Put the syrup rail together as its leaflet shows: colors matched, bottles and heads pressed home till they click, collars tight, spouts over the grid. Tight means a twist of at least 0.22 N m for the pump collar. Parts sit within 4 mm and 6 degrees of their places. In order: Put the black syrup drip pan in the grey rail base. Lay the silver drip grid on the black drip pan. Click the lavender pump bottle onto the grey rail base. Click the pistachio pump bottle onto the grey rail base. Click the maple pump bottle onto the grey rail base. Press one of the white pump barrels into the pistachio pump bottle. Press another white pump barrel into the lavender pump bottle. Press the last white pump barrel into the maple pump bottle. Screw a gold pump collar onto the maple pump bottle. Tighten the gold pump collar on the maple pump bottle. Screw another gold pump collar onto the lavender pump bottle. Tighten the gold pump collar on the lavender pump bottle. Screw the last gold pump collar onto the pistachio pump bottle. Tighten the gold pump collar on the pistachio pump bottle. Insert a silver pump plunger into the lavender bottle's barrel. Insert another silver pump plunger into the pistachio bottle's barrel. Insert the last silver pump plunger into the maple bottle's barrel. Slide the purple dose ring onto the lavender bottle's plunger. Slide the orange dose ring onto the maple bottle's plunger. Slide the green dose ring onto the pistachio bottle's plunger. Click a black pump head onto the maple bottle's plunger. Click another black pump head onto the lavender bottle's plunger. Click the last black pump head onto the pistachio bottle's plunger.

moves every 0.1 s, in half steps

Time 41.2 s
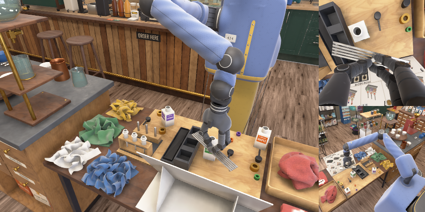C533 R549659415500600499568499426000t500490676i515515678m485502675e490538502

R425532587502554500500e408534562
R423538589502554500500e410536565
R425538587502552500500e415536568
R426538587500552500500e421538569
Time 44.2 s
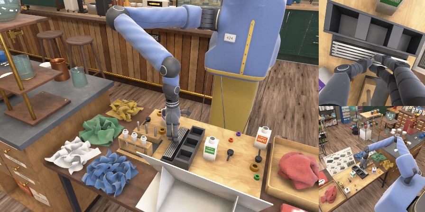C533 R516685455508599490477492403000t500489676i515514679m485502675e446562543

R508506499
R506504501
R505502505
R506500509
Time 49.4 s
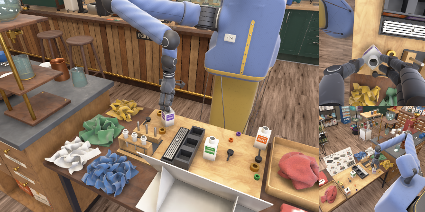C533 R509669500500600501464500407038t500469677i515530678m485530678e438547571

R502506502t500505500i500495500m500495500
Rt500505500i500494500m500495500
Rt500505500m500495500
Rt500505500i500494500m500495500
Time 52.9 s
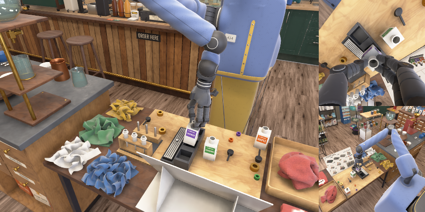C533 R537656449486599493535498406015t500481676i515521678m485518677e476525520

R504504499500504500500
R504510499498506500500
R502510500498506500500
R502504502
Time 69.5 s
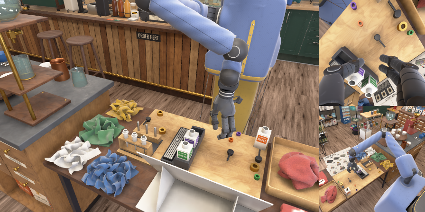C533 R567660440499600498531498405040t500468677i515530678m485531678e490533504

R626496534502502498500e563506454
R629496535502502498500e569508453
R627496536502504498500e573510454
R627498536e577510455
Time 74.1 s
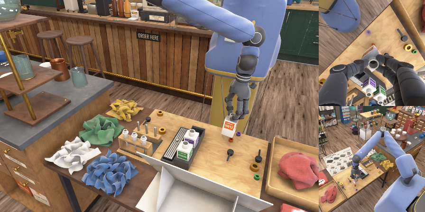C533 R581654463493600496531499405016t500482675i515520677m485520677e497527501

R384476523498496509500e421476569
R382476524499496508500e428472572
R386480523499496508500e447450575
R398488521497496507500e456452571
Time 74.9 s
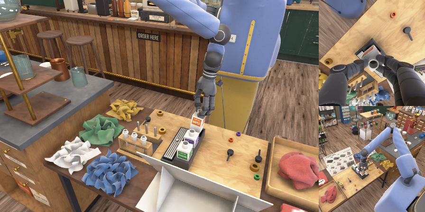C533 R546655469487599494535499406016t500482675i515520677m485520677e477519523

R502508502
hold
hold
hold
hold
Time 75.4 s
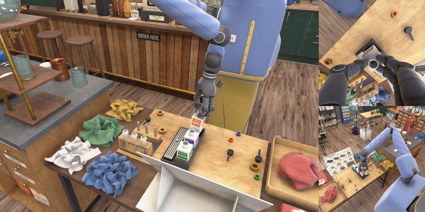C533 R546656469486599494535499406016t500482675i515520677m485520677e477519523

hold
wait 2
R506504501500494502500
R508510501501490504500
R508510501
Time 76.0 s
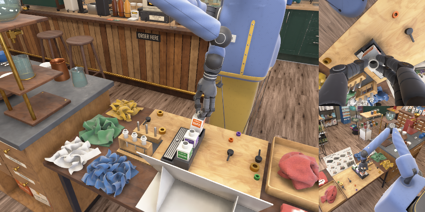C533 R547657469485599493539500408016t500482675i515520677m485520677e478520521

R506504501
R507500505
R511498506
R513498506
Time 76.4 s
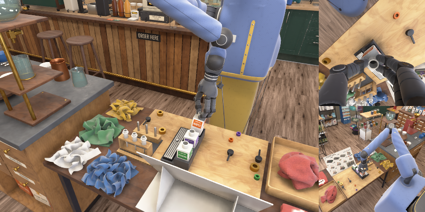C533 R548658470485599493539500408016t500482675i515520677m485520677e479520520

R515498503
hold
R504500501
R502504502
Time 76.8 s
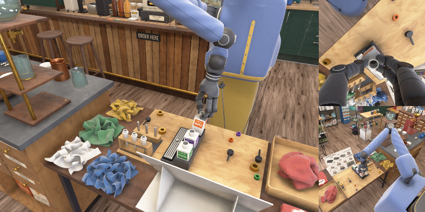C533 R550658470485599493539500408016t500482675i515520677m485520677e480520519

R500508500499500496500
R485512495504500487500
R472514491508500476500
R477508494507500480500e445530543
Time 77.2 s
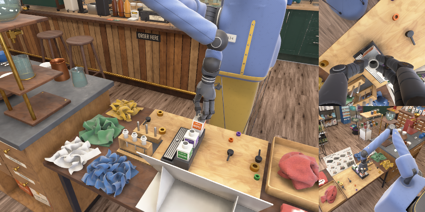C533 R547661469493600496539499408016t500482675i515520677m485520677e472526524

R491500498
hold
hold
hold
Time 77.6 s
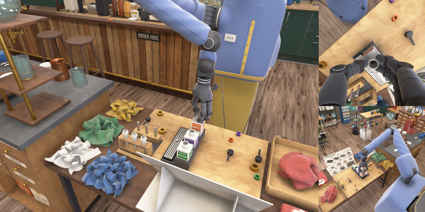C533 R546661468497600497539499408016t500482675i515520677m485520677e470526526

hold
R498512500502500498500
R498524500501500496500
R498528500501500496500
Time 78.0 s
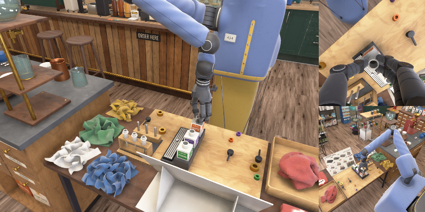C533 R545664468498600498539499408016t500482675i515520677m485520677e468529526

R500524500
R502520502
R504518501
R504514501
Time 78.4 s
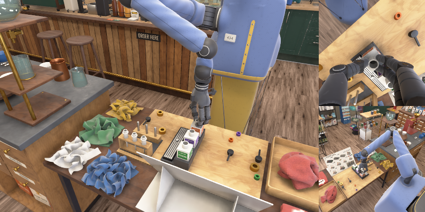C533 R545668468499600498539498408016t500482675i515520677m485520677e467532525

R502518500
R504518501
R504516501
R505506503e504504497
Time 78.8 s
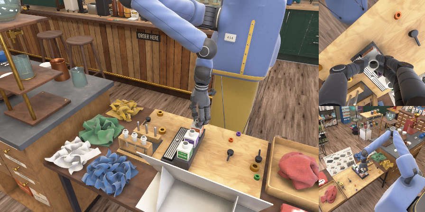C533 R545669468499600498539499408015t500482675i515519677m485521677e467533525

R505496503e504494501
R505492503
R505490503
hold
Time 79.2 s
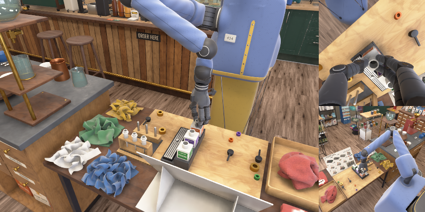C533 R545668468499600498539499408015t500482675i515519677m485521678e468532525

hold
R504490501
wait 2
R504494501t500515494i500489496m500488496
R504496501t500499500i500499500m500499500
Rt500498500i500501500m500501500
Rt500497500i500502500m500502500
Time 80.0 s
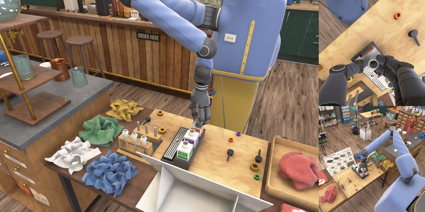C533 R545668468499600498539498408019t500480676i515521678m485522678e467532525

Rt500497500i500503500m500503500
Rt500492500i500508500m500507500
Rt500491501i500509500m500509500
Rt500492501i500506500m500506500
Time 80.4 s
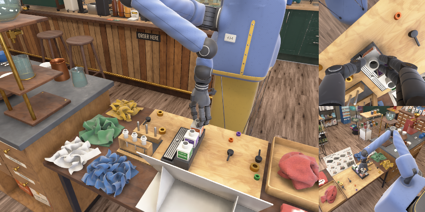C533 R545668468499600498539498408036t500472676i515529678m485530678e468532525

Rm500502499
R502494502t500497500
R500476500m500499500
R494456499500494500500
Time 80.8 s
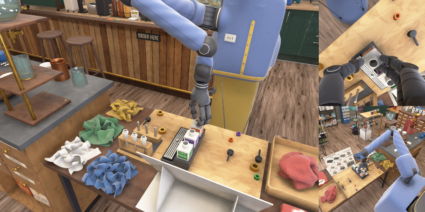C533 R544665468499600498539498408040t500468676i515530678m485531678e467531526

R470446493500478502500
R443450488500460502500t500504500i500496500m500496500e480468546
R417466483502444502500t500503499i500497499m500497499e473476552
R405484479502434502500t500500501i500499500m500499500e472486548
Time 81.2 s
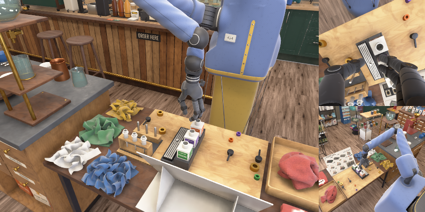C533 R531657465499600498567499425034t500471676i515527677m485528678e464524535

R400494478502430502500t500505499i500496499m500496499e473494544
R398494476502428502500t500515495i500489497m500488497e475494541
R396496476500426502500t500503499i500498500m500498500e480494536
R396496476500426502500t500496501i500503501m500502501e485494529
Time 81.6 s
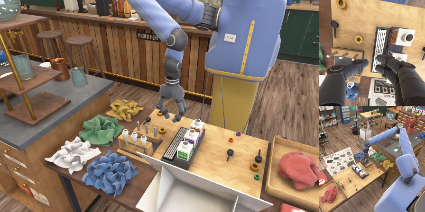C533 R509657460500600499595499469022t500478674i515522676m485522677e459522544

R396496478500426502500t500492503e488494525
R396496478500426502500i500503501m500503501e493492518
R396496476500426502500e496492513
R394494477500426502500e501494506
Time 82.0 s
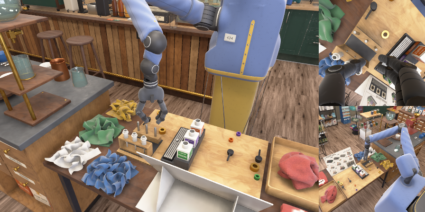C533 R486657455501600500597499523032t500472676i515527678m485526678e457520548

R392494475498424502500e504492501
R396496476498426502500
R402496477500430502500
R422496484500444502500e500512490
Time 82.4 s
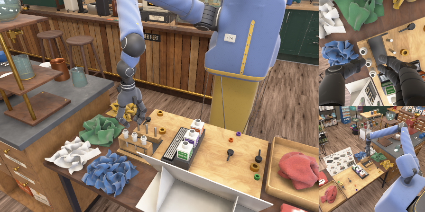C533 R464656450501600501573499568032t500472676i515527678m485526678e458518548

R445494488498458502500e489524498
R464496492498472502500e486528499
R479496496498484502500e489524496
Re493518495
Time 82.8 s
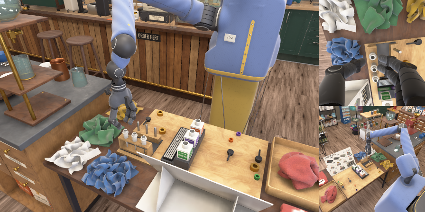C533 R456656448501600500560500580032t500472676i515527678m485526678e456522548

R500496500500498502500
R504496501
hold
hold
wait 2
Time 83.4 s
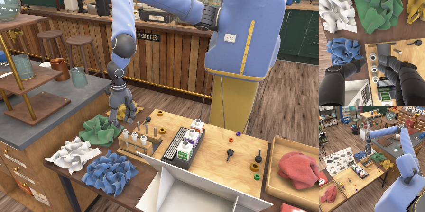C533 R457656448500600500559500581032t500472676i515527678m485526678e456522548

R504510501e487528498
R506524501e477550498
R504534501e473562499
R502530500e476558500
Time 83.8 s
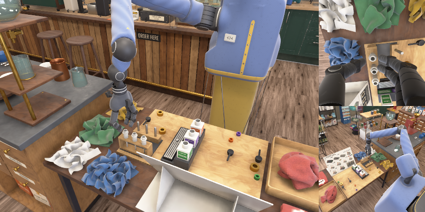C533 R457661448500600500559500581032t500472676i515527678m485526678e453529549

R502526502e482550499
R504522501t500503500i500496500m500496500e486542499
R504514501t500504500m500495500e489534498
R502506502t500504500i500496500e490528500
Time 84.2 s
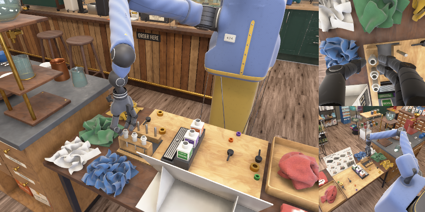C533 R457666448500600500559500581027t500474676i515524678m485524678e449537549

Rt500504500i500496500m500495500
Rt500504500i500496500m500495500
R504496499t500504500i500496500m500495500
Rt500504500i500496500m500495500
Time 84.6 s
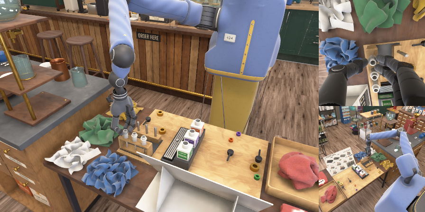C533 R457666448500600500559500581017t500479676i515520678m485518678e449539549

Rt500504500i500496500m500495500
Rt500504500i500496500m500495500
Rt500504500i500496500m500495500
Rt500499500i500495500m500495500
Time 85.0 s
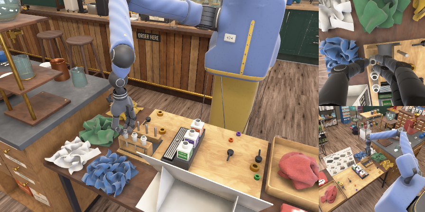C533 R457666448500600500559500581009t500483677i515516678m485513678e449539549

Ri500501500m500494500
Rt500502499i500499499m500498499
Rt500507498i500498499m500498498
Rt500509497i500495498m500495497
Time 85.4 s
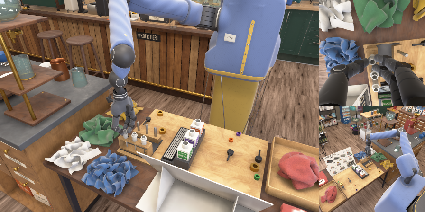C533 R457666448500600500559500581009t500482677i515515678m485512679e449539549

R502492502t500507498m500495498
R502472502m500494498
R502446502
R504414501t500505498
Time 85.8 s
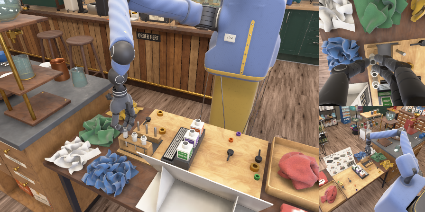C533 R457661448500600500559500581008t500484676i515515678m485512678e449536551

R504392501e514450512
R511378496500502500500t500506498i500494498m500493497e520442509
R525378493e524444500
R554398484t500507498i500493498m500492497e530454484
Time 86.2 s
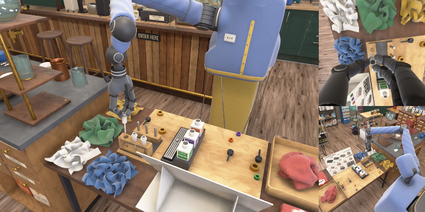C533 R459638447500600499560500580007t500484676i515515678m485512678e452524554

R581422475e537462467
R604454469504500499500
R617480464
R623502463504500497500
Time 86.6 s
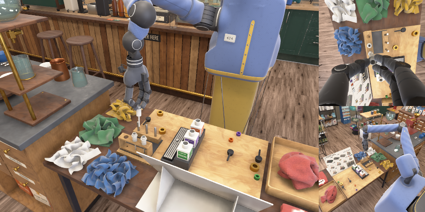C533 R479627441500600501560499580007t500484676i515515678m485512679e460518546

R621512463e539506434
R621520463502498498500e542508431
R620520466502498498500e542514431
R618522466502500498500e541520434
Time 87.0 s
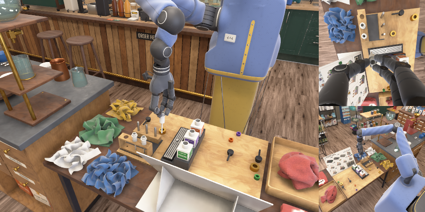C533 R504631433501600503559497580007t500484676i515515678m485512679e469519532

R610520468e541520437
R589518475502500498500e535518449
R566510482
R541504488
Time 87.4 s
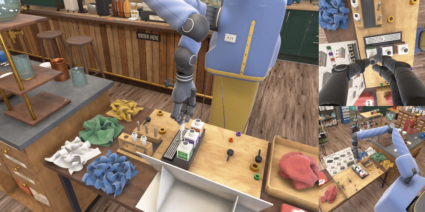C533 R522635428502600504560496580007t500484676i515515678m485512679e477521521

R526502495
R512500498
hold
hold
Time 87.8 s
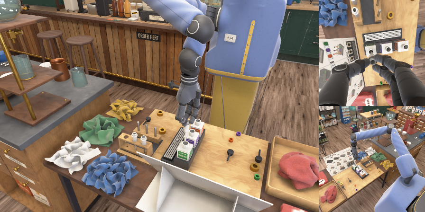C533 R526636427503600504560496580007t500484676i515515678m485512679e478522519

hold
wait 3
R504500499500500498500
R504506499
R504524499
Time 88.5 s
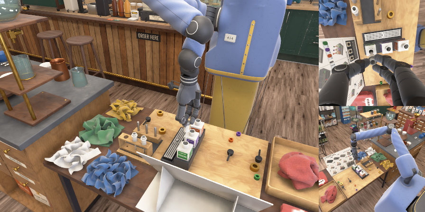C533 R526637426504600504559495580007t500484676i515515678m485512679e478523519

R504544499
R504560499
R502564502
R502550502e496530489
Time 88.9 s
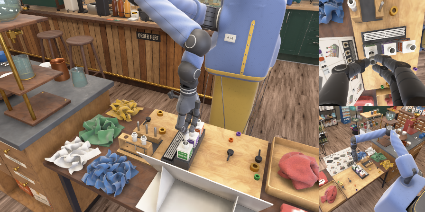C533 R526648426504600504559495580007t500484676i515515678m485512679e477530517

R503534504
R502524502
R502522502
R502514500
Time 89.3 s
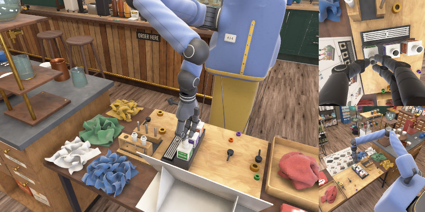C533 R526655426504600504559495580007t500484676i515515678m485512679e476533515

hold
hold
hold
hold
R502512502
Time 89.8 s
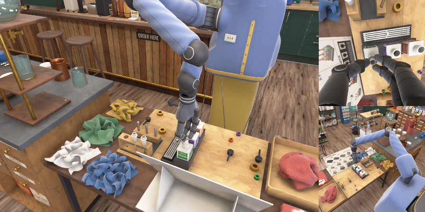C533 R526656426504600504559495580007t500484676i515515678m485512679e476533515

R502526502
R502532502
R502526500
R504516501
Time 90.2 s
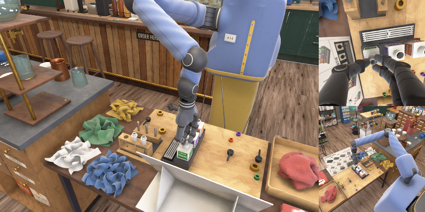C533 R526662426504600504559495580007t500484676i515515678m485512679e476537514

Ri500492497m500493497
hold
R502498502
Rt500505498i500494498m500496498
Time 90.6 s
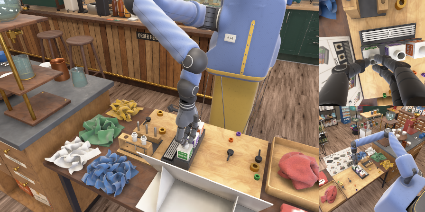C533 R526663426504600504559495580007t500484677i515515678m485512678e475538514

R502500502t500502499i500498499m500499499
Rt500499500i500501500m500501500
R502500502t500498500i500502500m500502500
Rt500497500i500504500m500504500
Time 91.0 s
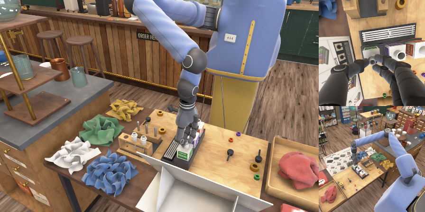C533 R526663426504600503560495580010t500481677i515515678m485512678e475538514

Rt500496500i500505500m500505500
Rt500489499i500513500m500517500
Rt500492500m500518501
Ri500507500m500513500
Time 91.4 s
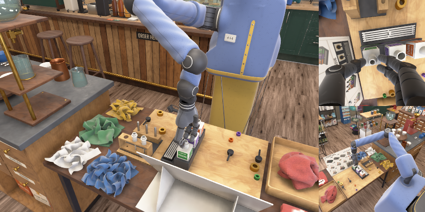C533 R526663426504600504559495580032t500472676i515527678m485527678e475538514

R502494502i500501500m500503500
R498476502m500498500
R487458504
R455458510e481476530
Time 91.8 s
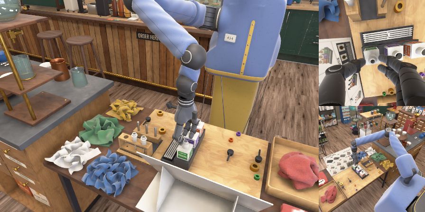C533 R523658427504600503559495580033t500472677i515526678m485527678e475536516

R420472519498500502500m500499500e467482543
R393486526496500503500e455494553
R381496530e449504556
R375498529496500503500e451506556
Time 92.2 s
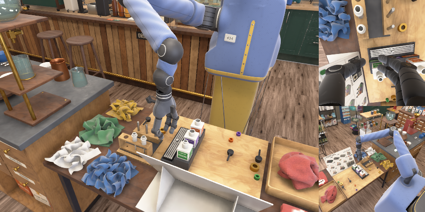C533 R500656432503600502559497580032t500472677i515526678m485527678e466533527

R383498528e460502550
R407498523499500504500
R432496519499500504500
R455496512
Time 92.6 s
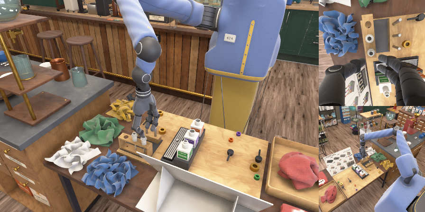C533 R481656436501600500559499580032t500472677i515526678m485527678e459533536

R473498507
R491498504
hold
hold
hold
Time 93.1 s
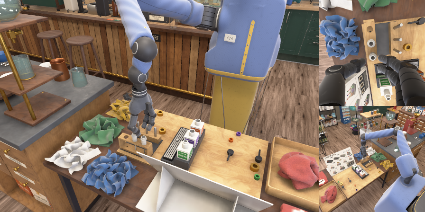C533 R479656437501600500559500580032t500472677i515526678m485527678e458533538

hold
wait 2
R504510501
R504524499
R504530499
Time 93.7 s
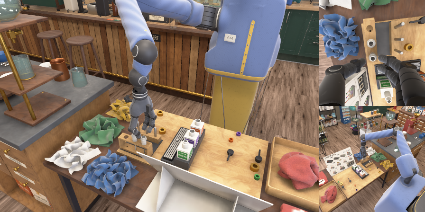C533 R479660437500600500559500580032t500472677i515526678m485527678e457534537

R502528502498502502500
R502526502
R502522502t500504500i500497500m500496500
R504514501t500505500i500496500m500495500
